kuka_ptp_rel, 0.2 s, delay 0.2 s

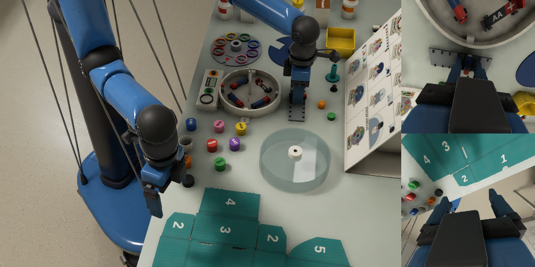R joints 34 8 102 0 -110 -34, 412 -442 144, 0 0 -100, 0 -100 0, 94. L joints -16 20 64 0 -83 -146, 529 84 20, 0 0 -100, -31 95 0, 32. Torso joints 833. Base. Camera 830 -1006 1113, -33 58 -75, 89 45 -5

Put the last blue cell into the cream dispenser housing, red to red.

R: PTP_REL {A1 -0.01, A2 -0.03, A3 0.05, A4 0.00, A5 -0.02, A6 0.01}
L: PTP_REL {A1 0.01, A2 -0.03, A3 0.06, A4 0.01, A5 -0.02, A6 -0.01}
L: GRIP(9.9)
